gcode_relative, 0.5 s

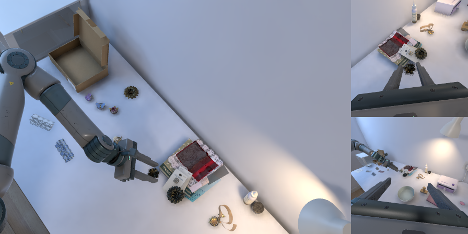R 588 -7 305, 7 91 -41, 96 -17 -23, 128. L 466 496 72, 65 4 -76, 6 -100 0, 48. Camera 486 98 1221, 3 48 -88, 99 8 8

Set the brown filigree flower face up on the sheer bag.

T2 G91 G1 X25.9 Y13.6 Z1.0 A0.0 B0.1 C4.5 S43.8
